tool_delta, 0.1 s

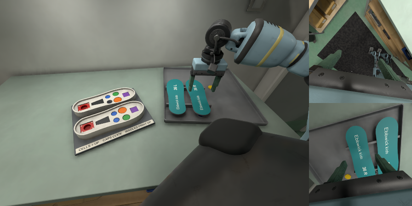R 197 335 440, 0 100 -1, -100 0 4, 84. L -514 102 -226, 0 100 0, 75 0 66, 110. Base. Head -41 44. Camera 422, 0 69 72, 100 0 0

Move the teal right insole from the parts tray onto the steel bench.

R500500507
